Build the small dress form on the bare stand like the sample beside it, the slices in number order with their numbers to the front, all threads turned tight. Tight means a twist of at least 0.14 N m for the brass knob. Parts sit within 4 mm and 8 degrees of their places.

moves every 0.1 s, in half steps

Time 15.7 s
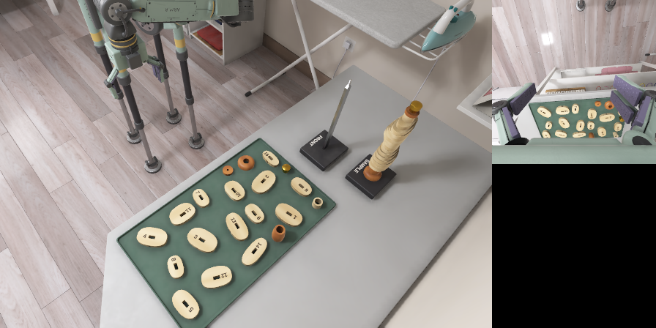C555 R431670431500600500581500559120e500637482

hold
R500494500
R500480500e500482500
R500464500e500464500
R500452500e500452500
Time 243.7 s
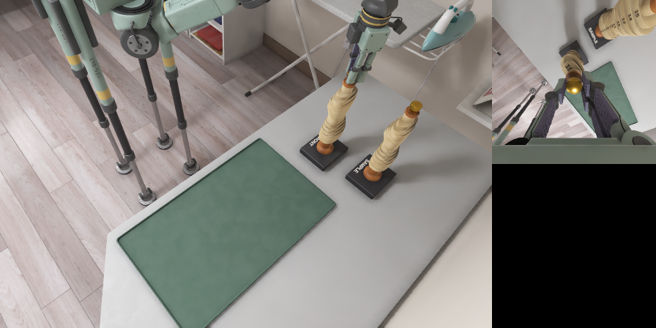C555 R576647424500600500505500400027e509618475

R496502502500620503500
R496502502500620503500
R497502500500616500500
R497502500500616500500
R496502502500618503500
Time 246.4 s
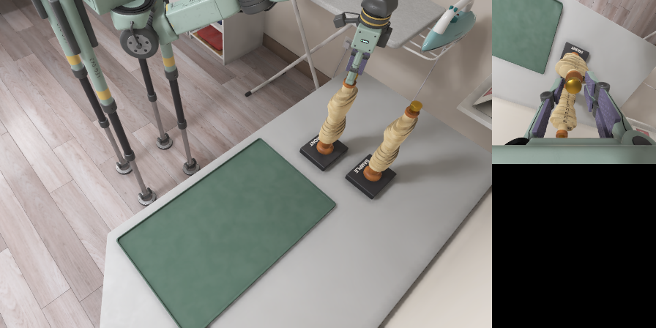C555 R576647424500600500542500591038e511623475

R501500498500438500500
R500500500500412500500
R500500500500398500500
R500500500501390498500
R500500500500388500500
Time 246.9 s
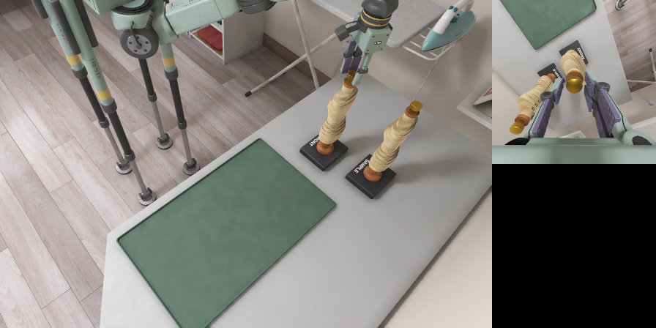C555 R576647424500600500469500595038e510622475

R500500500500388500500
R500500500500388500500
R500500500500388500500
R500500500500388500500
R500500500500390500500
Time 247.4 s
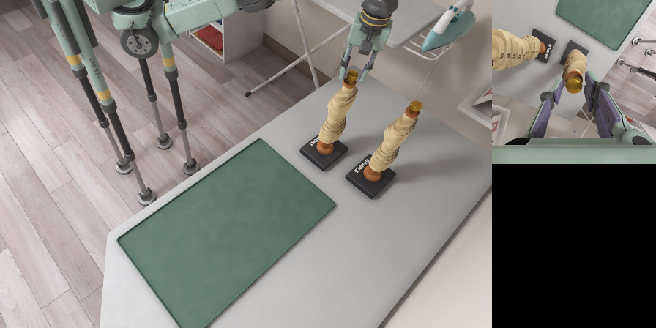C555 R576647424500600500404500526038e510621475

R500500500500390500500
R500500500500388500500
R499500502500386500500
R500500500500388500500
R500500500500390500500
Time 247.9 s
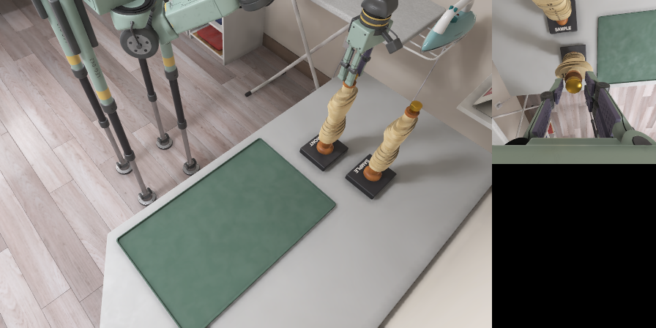C555 R576647424500600500425500434038e510620475

R500500500500390500500
R500500500500390500500
R500500500500388500500
R500500500500390500500
R500500500502388501500
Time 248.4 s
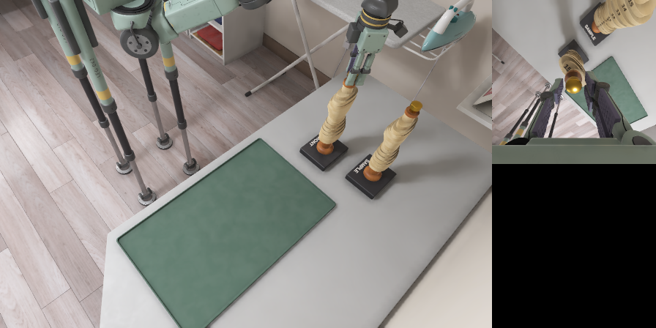C555 R576647424500600500513500401038e509619475

R500500500502388501500
R500500500501388498500
R500500500501392498500
R499500502500400500500
R500500500500416500500
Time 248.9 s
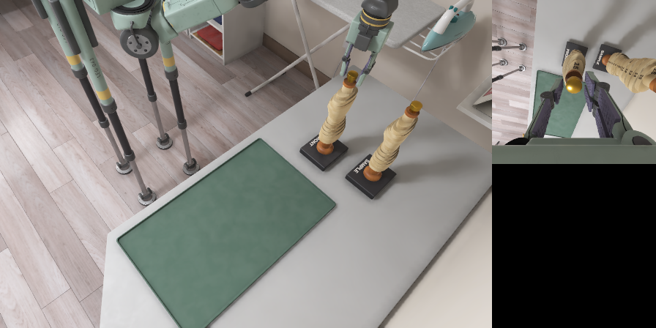C555 R576647424500600500588500453038e508617475

R500500500500442500500
R500498500500468500500
R500500500500486500500
hold
hold
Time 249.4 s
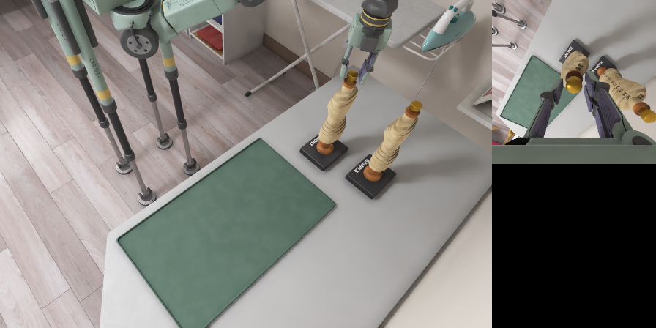C555 R576647424500600500598500481038e508617475

R500500500500500500481
hold
hold
hold
hold
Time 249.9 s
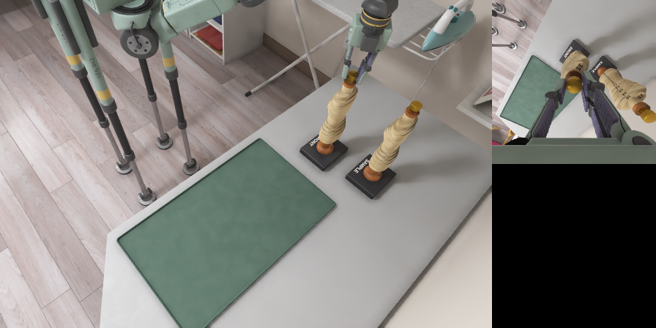C555 R576647424500600500598500481027e508617475

hold
hold
R500500500500500500490
hold
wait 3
R500500500500532500500
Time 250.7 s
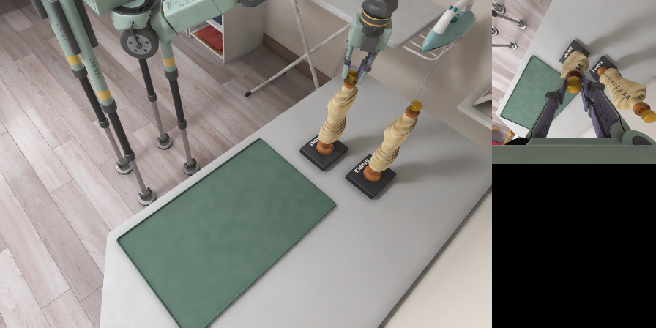C555 R576647424500600500598501481026e508617475

R500500500500564500500
R500500500500590500500
R500500500500604500500
R500500500499610502500
R500500500499610502500
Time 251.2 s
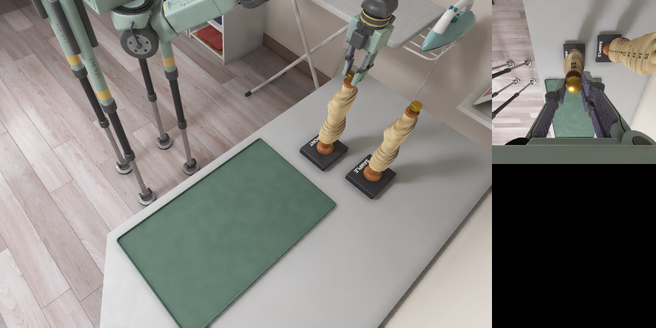C555 R576647424500600500557501418026e509618475

R500500500500610500500
R500500500500612500500
R500500500500612500500
R500500500499612502500
R500500500499612502500
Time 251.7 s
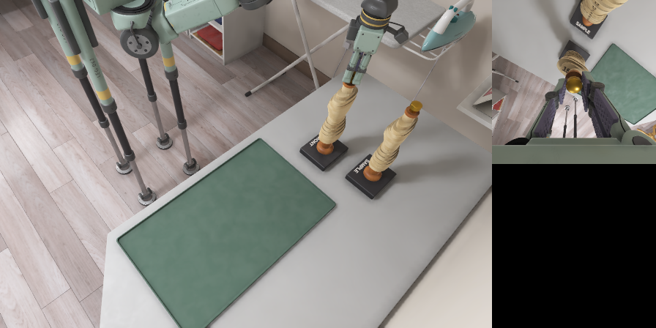C555 R576647424500600500463500407026e509619475

R501500498500612500500
R500500500500610500500
R500500500499610502500
R500500500499610502500
R500500500499612502500
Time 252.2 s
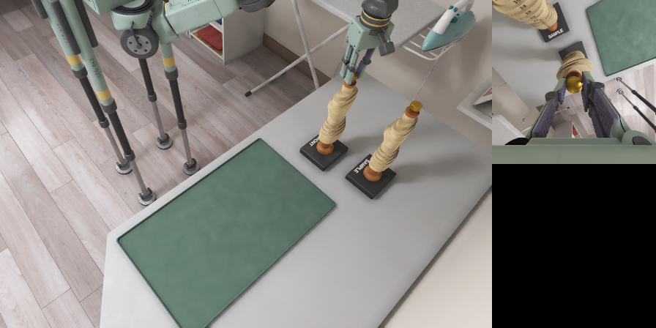C555 R576647424500600500402500479026e510621475

R500500500500612500500
R498500499500612500500
R498500499499612502500
R498500499499612502500
R500498500499612502500
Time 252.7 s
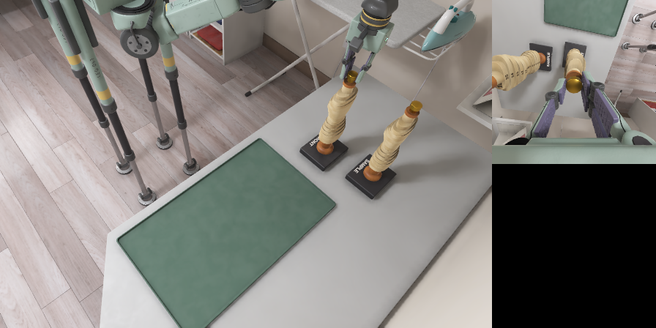C555 R576647424500600500428500570026e510622475

R500498500500612500500
R498498499500610500500
R498498499500610500500
R500498500500600500500
R500498500500586500500
